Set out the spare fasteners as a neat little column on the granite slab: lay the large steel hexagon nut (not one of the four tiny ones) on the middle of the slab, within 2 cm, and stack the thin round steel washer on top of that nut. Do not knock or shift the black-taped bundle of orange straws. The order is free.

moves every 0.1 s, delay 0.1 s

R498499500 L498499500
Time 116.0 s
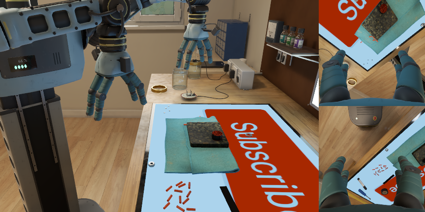C523 R473557386500600500573500569112t519434631i519566631m481566631r481434631e408514346 L529549465500600500427500431112t519566631i519434631m481434631r481566631e479492524

hold
hold
hold
R499500500
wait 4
R497499499 L498500499t500499500i500501500m500501500r500499500
R492499494 L495504494t500488500i500512500m500512500r500488500
R485499487 L491509488500501500500i500512500m500512500
R475500478 L485516479t500489500i500511500m500511500r500489500
R467500471 L479521471500502500500t500489500i500511500m500511500r500489500
R462500466 L475527464500502500500t500489497i500511499m500511499r500489499
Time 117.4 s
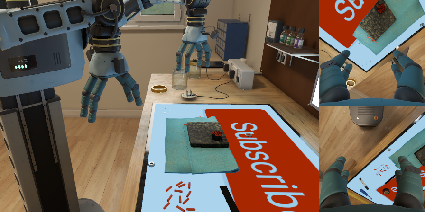C523 R467557381500600500573500569112t519434631i519566631m481566631r481434631e401515340 L527553461500600500427500432090t519553631i519446631m481446631r481554631e483493522

R461499465 L472531460t500489493i500511495m500511495r500489495
R463499467e462501477 L471534458499502499500t500485485i500512488m500512488r500488488
R467500471 L471535457499502499500t500485483i500516482m500516482r500484482e534535479
R474500478 L472535459t500488487i500514485m500514485r500486485e530520473
R482500484 L473534460499501500500t500492492i500510489m500510489r500490489e525495463
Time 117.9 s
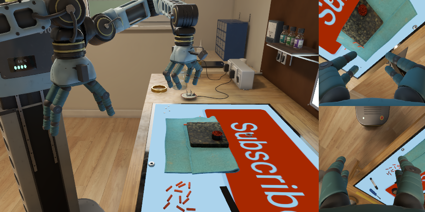C523 R452557367501600500573500569112t519434631i519566631m481566631r481434631e385516330 L515567443501600501425501434047t519530615i519467618m481467618r481533618e495503514

R489499491 L472535459t500493496i500508493m500508493r500492493
L471536457499502500500t500498498i500507496m500507496r500493496
L470537456t500497499i500502498m500502498r500498498
L470538457498503501500i500503499m500503499r500497499
L471539458498503501500t500498499i500503498m500503498r500497498
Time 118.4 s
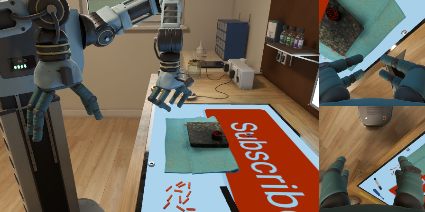C523 R449557364500600500573500569112t519434631i519566631m481566631r481434631e383516328 L504583425501600502424502435029t519522609i519477609m481477609r481523609e504492489

L471539459t500499500i500502500m500502500r500498500
L472539461498502500500
L474538464498502500500e504518443
L479534470498502500500e503522454
L484530476499502500500e503525466
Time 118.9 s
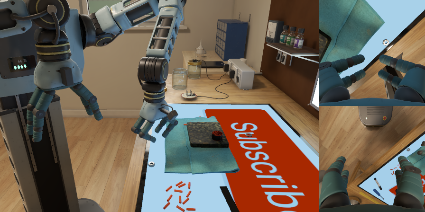C523 R449557364500600500573500569112t519434631i519566631m481566631r481434631e383516328 L493600408501600501422501438026t519521609i519479609m481479609r481521609e506496463

L489524484499502500500e503522477
L493519491e503518487
L497511496
hold
hold
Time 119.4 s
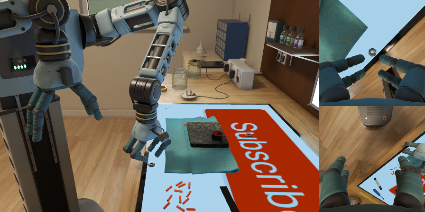C523 R449557364500600500573500569112t519434631i519566631m481566631r481434631e383516328 L489609402500600501421501439026t519521609i519479609m481479609r481521609e507503456

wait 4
R498499500 L499499501
hold
hold
hold
R499500501 L499491501
L499481500
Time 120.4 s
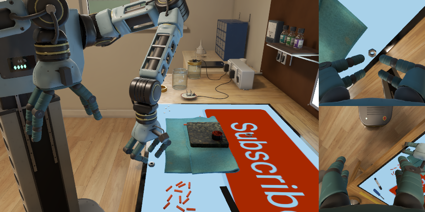C523 R449557364500600500573500569112t519434631i519566631m481566631r481434631e383516328 L489609403500600500421500439026t519521609i519479609m481479609r481521609e507503457

L499467500
L499457500
L499449501
L499446501
L499450501500500501500
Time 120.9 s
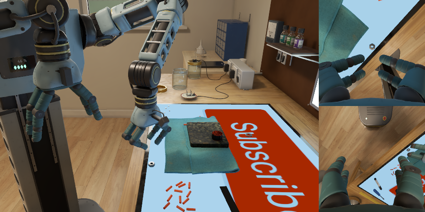C523 R449557364500600500573500569112t519434631i519566631m481566631r481434631e383516328 L489593403501600500421500439026t519521609i519479609m481479609r481521609e506494465

L499456500
L499467500e497492512
L499477500e499496508
L499487501
L499494500
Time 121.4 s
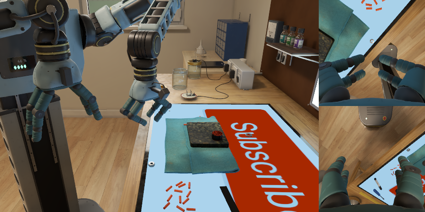C523 R449557364500600500573500569112t519434631i519566631m481566631r481434631e383516328 L489577403500600499421499439026t519521609i519479609m481479609r481521609e504490471

hold
hold
hold
L500499501
L505498504500499499500
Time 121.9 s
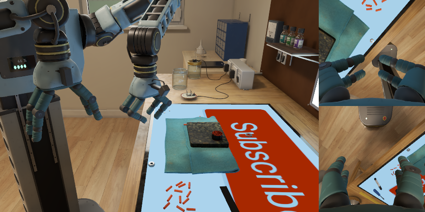C523 R449557364500600500573500569112t519434631i519566631m481566631r481434631e383516328 L489576402500600500421500439026t519521609i519479609m481479609r481521609e504490471

L515495509500496497500
L527492515500492496500
L538489523500487495500e496495527
L546486532500483494500e494495535
L550484541500480495500e492497543
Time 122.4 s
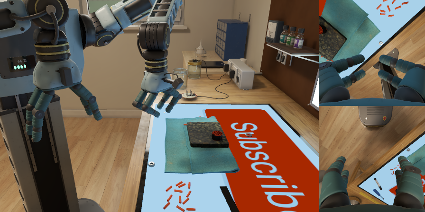C523 R449557364500600500573500569112t519434631i519566631m481566631r481434631e383516328 L502573410505600500430503429026t519521609i519479609m481479609r481521609e503489481

L551485548500478496500e491504550
L547488554499477498500e489510553
L540494557498476501500e489521553
L528502555497477505500e489531553
L515512548497479509500e490540548
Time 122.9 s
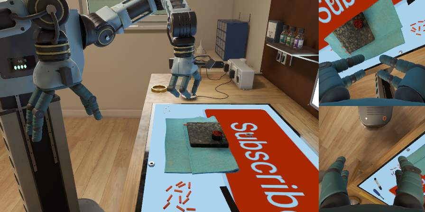C523 R449557364500600500573500569112t519434631i519566631m481566631r481434631e383516328 L521569432505600498457500409026t519521609i519479609m481479609r481521609e499496505

L502520535496483511500e493548537
L491523518495489512500e497554525
L482524500494496512500e501556514
L474522484494503511500e506559501
L467519470495509509500e511560488
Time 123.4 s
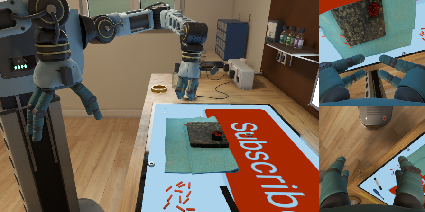C523 R449557364500600500573500569112t519434631i519566631m481566631r481434631e383516328 L518578438488599489472486405026t519521609i519479609m481479609r481521609e497518516

L463514459495513507500e515554474
L461508452496517504500e518544463
L461501450498520501500e520533454
L462496452499522497500e520520448
L464492456501522494500e518512448
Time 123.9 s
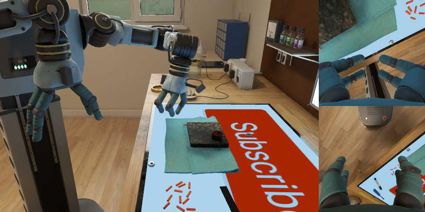C523 R449557364500600500573500569112t519434631i519566631m481566631r481434631e383516328 L502582419479597489450480415026t519521609i519479609m481479609r481521609e505536501

L468490462501521491500e516501450
L473489468502519490500e513495453
L478489474502517489500e510491457
L483490480503515489500e508488465
L487491486502512490500e505488471
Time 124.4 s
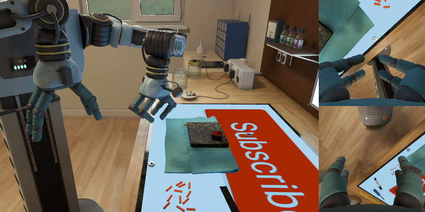C523 R449557364500600500573500569112t519434631i519566631m481566631r481434631e383516328 L491578405492600497426492433026t519521609i519479609m481479609r481521609e510535481

L491493490502509492500e503491478
L494495494501505495500e502493487
hold
L498499500500501499500
hold
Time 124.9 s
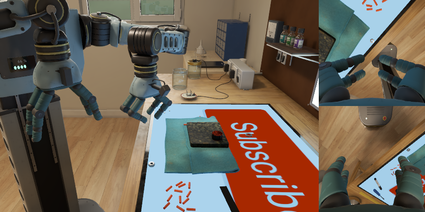C523 R449557364500600500573500569112t519434631i519566631m481566631r481434631e383516328 L489576403500600500421500439026t519521609i519479609m481479609r481521609e511532475

hold
L499506500
L499514500
L499524500500501500500
L499532500
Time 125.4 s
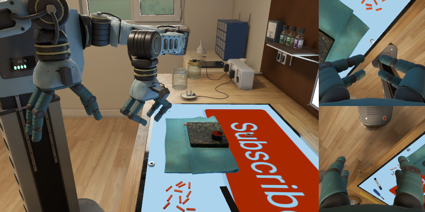C523 R449557364500600500573500569112t519434631i519566631m481566631r481434631e383516328 L489581402500600500420500439026t519521609i519479609m481479609r481521609e511533475

L498540500500502500500
L498545501
L498546501
L499544501500502499500
L499538501
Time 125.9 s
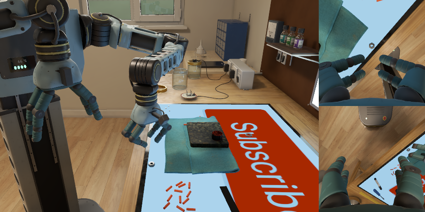C523 R449557364500600500573500569112t519434631i519566631m481566631r481434631e383516328 L489599402499600501419500441026t519521609i519479609m481479609r481521609e510540476

L499532500
L499523501499501500500
L499516501
L499509501
hold
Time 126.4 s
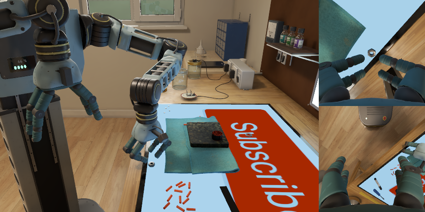C523 R449557364500600500573500569112t519434631i519566631m481566631r481434631e383516328 L489610403500600500418500442026t519521609i519479609m481479609r481521609e508543476

hold
L499499500
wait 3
L499500500
L499502500
L499504500500500499500
L499505500
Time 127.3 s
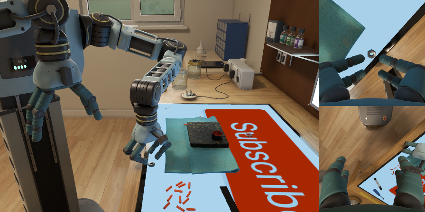C523 R449557364500600500573500569112t519434631i519566631m481566631r481434631e383516328 L489611402500600500418500442026t519521609i519479609m481479609r481521609e508544475

L499505500
L499505500
L499505501
L499505501
L499505501
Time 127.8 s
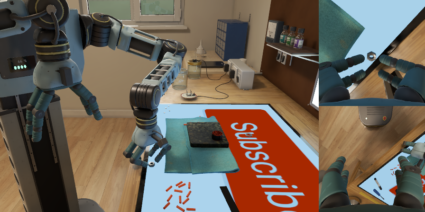C523 R449557364500600500573500569112t519434631i519566631m481566631r481434631e383516328 L489613402500600500418500442026t519521609i519479609m481479609r481521609e508545475

L499505500
L499506500
L499499500
hold
Lt500501501r500501501
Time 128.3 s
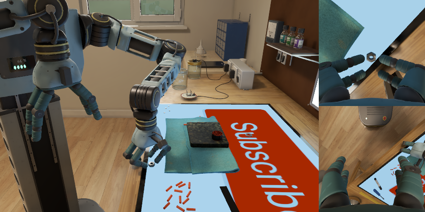C523 R449557364500600500573500569112t519434631i519566631m481566631r481434631e383516328 L489614402500600500418500442025t519521609i519479609m481479609r481521609e508545475

Li500499500m500499500
hold
Lt500501500
Lt500497500i500504500m500504500r500496500
Lt500495500i500505500m500505500r500495500
Lt500495500i500505500m500505500r500495500
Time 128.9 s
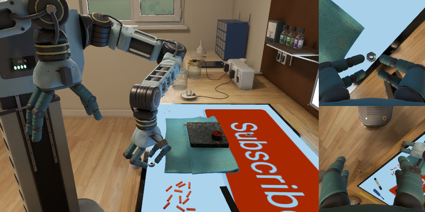C523 R449557364500600500573500569112t519434631i519566631m481566631r481434631e383516328 L489614402500600500418500442022t519519609i519481609m481481609r481518609e508545475

Lt500495500i500505500m500505500r500495500
Lt500495500i500505500m500505500r500495500
Lt500495500i500505500m500505500r500495500
Lt500500499i500500499m500505500r500495500
Lt500501499i500500499m500505500r500495500
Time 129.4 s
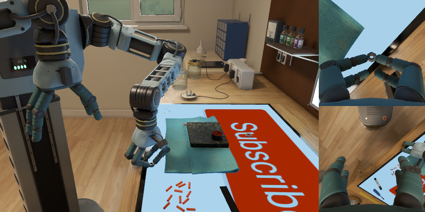C523 R449557364500600500573500569112t519434631i519566631m481566631r481434631e383516328 L489613402501600500418500442013t519514610i519485610m481488609r481511609e508545475

Lm500505500r500495500
Lm500505500r500495500
Lm500505500r500496500
Lt500498499i500503498m500501498r500499498
Lt500497498i500505497m500502497r500497497
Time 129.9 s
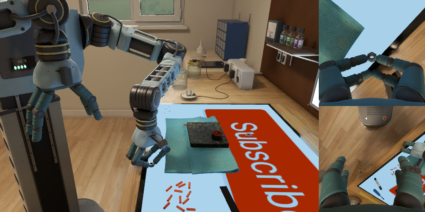C523 R449557364500600500573500569112t519434631i519566631m481566631r481434631e383516328 L489614402500600500418500442014t519515609i519485609m481493609r481507610e508545475

hold
Lt500497499i500504498m500503498
hold
hold
L499497500
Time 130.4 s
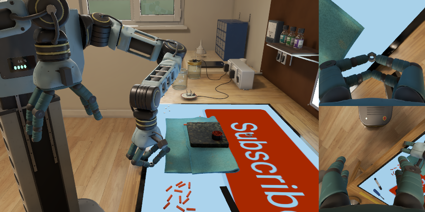C523 R449557364500600500573500569112t519434631i519566631m481566631r481434631e383516328 L489614402500600500418500442012t519514609i519486608m481493608r481506608e508545475

L499493501
L500489501
L501486502t500498499i500503499r500497498
L506482506m500503498
L512480513
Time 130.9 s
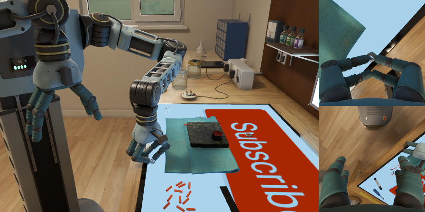C523 R449557364500600500573500569112t519434631i519566631m481566631r481434631e383516328 L490609403501600500418500442008t519512608i519488608m481493608r481506608e509543476

L522480522i500503498r500496498
L530481530
L538484536i500504498
L543486540
L545489543
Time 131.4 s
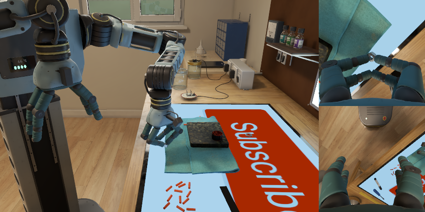C523 R449557364500600500573500569112t519434631i519566631m481566631r481434631e383516328 L503601416500600499418500442008t519512608i519488608m481493608r481506608e508536492

L546492544501499500500
L546495544m500504498
L546498544
L544501542
L541505539500500500500
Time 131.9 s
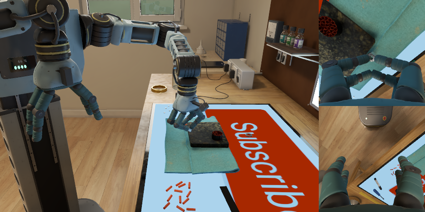C523 R449557364500600500573500569112t519434631i519566631m481566631r481434631e383516328 L523600435500600500419500442008t519512608i519488609m481494608r481506609e503529507

L535509534
L528512527
L518512518
L510512511
L503508505
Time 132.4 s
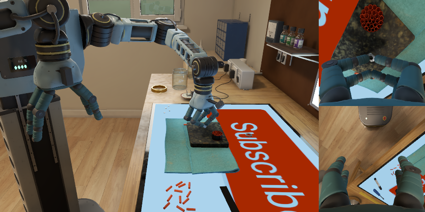C523 R449557364500600500573500569112t519434631i519566631m481566631r481434631e383516328 L535605446499600500419499442008t519512608i519488609m481494608r481506609e501527511

hold
Lt500499501i500504497
hold
L499499500
hold
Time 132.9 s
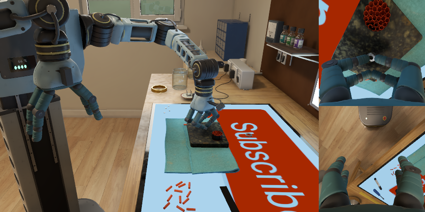C523 R449557364500600500573500569112t519434631i519566631m481566631r481434631e383516328 L535606446500600500419500442008t519512609i519488609m481494608r481506609e501527511

hold
hold
hold
L498499499
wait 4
L498500501
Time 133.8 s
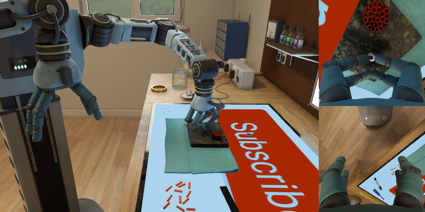C523 R449557364500600500573500569112t519434631i519566631m481566631r481434631e383516328 L535606446500600500419500442008t519512609i519488609m481494608r481506609e501528510

L498502501
L498504501
L499504501
L499504501
hold
L499499500
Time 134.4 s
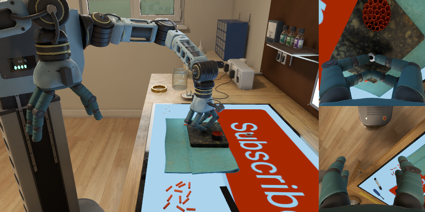C523 R449557364500600500573500569112t519434631i519566631m481566631r481434631e383516328 L535607446500600500419500442008t519512609i519488608m481494608r481506609e501528510

hold
L499499500t500497499
hold
hold
hold
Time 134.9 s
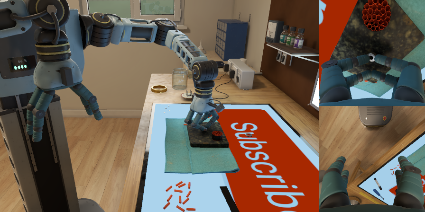C523 R449557364500600500573500569112t519434631i519566631m481566631r481434631e383516328 L535607446500600500419500442008t519512609i519488608m481494608r481506609e501528510

Lt500498499
Lt500499499i500502498m500502499r500498499
Lt500501500i500499500m500499500r500501500
Lt500503500i500497500m500497500r500503500
Lt500505500i500495500m500495500r500505500
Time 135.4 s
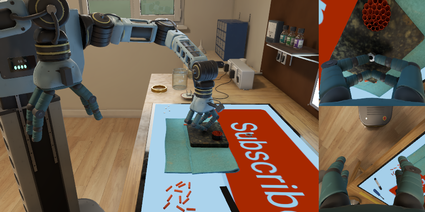C523 R449557364500600500573500569112t519434631i519566631m481566631r481434631e383516328 L535607446500600500419500442009t519512609i519487608m481493609r481507609e501528510

Lt500511500i500488500m500487500r500514500
Lt500507500i500491500
Li500496500
Lm500496500
L498498500
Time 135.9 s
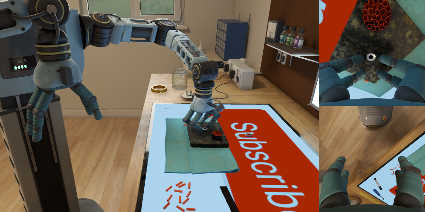C523 R449557364500600500573500569112t519434631i519566631m481566631r481434631e383516328 L535607446500600500419500442028t519522609i519478608m481480609r481520609e501528510

Li500501501
hold
L499498500
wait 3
L499496500
L499492500
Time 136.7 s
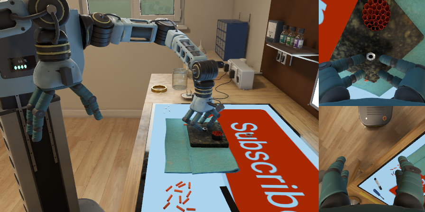C523 R449557364500600500573500569112t519434631i519566631m481566631r481434631e383516328 L535607446500600500419500442027t519522609i519479609m481479609r481521609e501528510

L499488500
L501486500
L510486501
L521487501
L534490501
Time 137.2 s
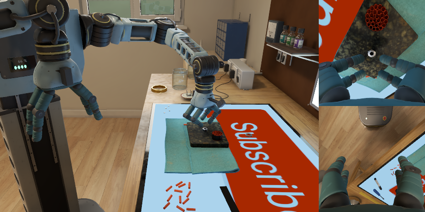C523 R449557364500600500573500569112t519434631i519566631m481566631r481434631e383516328 L537602446500600500419500442027t519522609i519479609m481479609r481521609e501527510

L544494501
L553499502
L558503502
L557508502
L554512502
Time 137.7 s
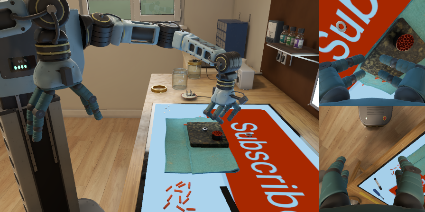C523 R449557364500600500573500569112t519434631i519566631m481566631r481434631e383516328 L559601447499600500419499442027t519522609i519479609m481479609r481521609e506532499

L544516501
L534519501
L521518501
L511515501
L504510501
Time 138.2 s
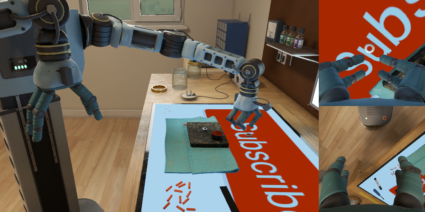C523 R449557364500600500573500569112t519434631i519566631m481566631r481434631e383516328 L575608447499600500419499442027t519522609i519479609m481479609r481521609e510537483

hold
hold
hold
hold
hold
L499501499500500499500
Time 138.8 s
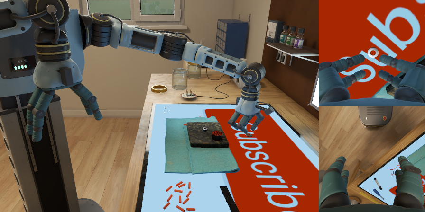C523 R449557364500600500573500569112t519434631i519566631m481566631r481434631e383516328 L576611448500600500419500442027t519522609i519479609m481479609r481521609e510538482

L499503497
L498505497
L498505497
L498505499
L499505500
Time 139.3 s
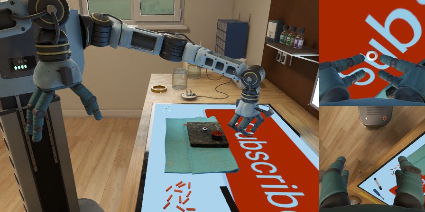C523 R449557364500600500573500569112t519434631i519566631m481566631r481434631e383516328 L576613446500600500419500442027t519522609i519479609m481479609r481521609e509539481

L499505500
L498505500
L498499500
hold
hold
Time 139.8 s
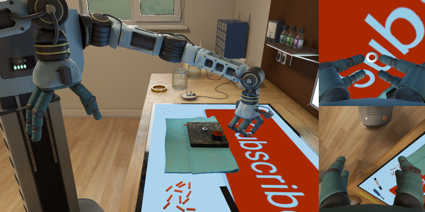C523 R449557364500600500573500569112t519434631i519566631m481566631r481434631e383516328 L576614447500600500419500442026t519521609i519479609m481479609r481521609e509539480

hold
Li500499500
hold
Lt500495500i500505500m500505500r500495500
Li500505500
Lt500495500i500505500m500505500r500495500
Lt500495500i500505500m500505500r500495500
